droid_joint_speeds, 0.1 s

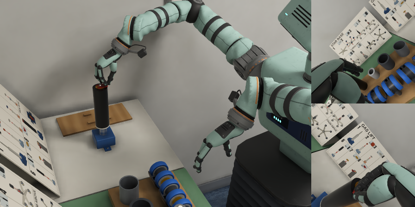R joints -27 110 42 104 107 -62 46, 495 -450 256, 6 -3 -100, 100 -6 6, 0, tips 13 30 105, 18 40 104, 4 40 103. L joints 132 49 -92 127 110 -92 136, 406 20 255, 0 0 -100, -100 0 0, 81, tips 13 10 103, 18 -89 104, 3 -89 105. Torso joints 205. Base. Camera 877 517 873, -42 -71 -56, -87 50 3

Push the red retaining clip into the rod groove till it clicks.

[0.03, -0.09, 0.04, 0.05, -0.02, -0.09, 0.02, 1.00, 0.000, 0.000, 0.000, -0.002, -0.017, -0.012, 0.000, -0.017, -0.003, 0.02, 0.01, 0.00, 0.03, 0.01, 0.00, 0.03, 0.00, 0.000, 0.000, 0.000, 0.000, 0.000, 0.000, 0.000, 0.000, 0.000, 0.000, 0.000, 0.000, 0.00]
